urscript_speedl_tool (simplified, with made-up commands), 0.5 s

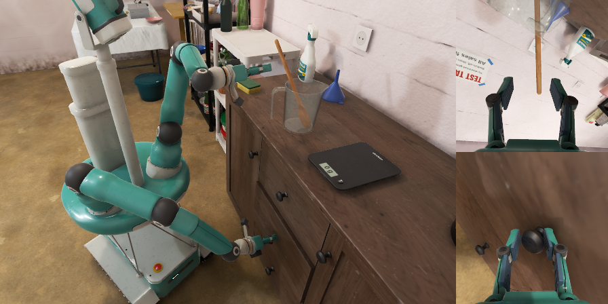R 174 1019 723, 73 44 53, 62 -75 -23, 38. L 119 373 963, 87 4 50, -46 46 76, 60. Camera 1111, 0 61 79, 100 0 0

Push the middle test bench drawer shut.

right: speedl(in_tool([0.000, 0.024, 0.039, -0.01, 0.01, 0.00]), a=5)
right: rq_move(176)
left: speedl(in_tool([-0.001, 0.001, 0.000, 0.00, 0.00, 0.00]), a=5)
left: rq_move(97)
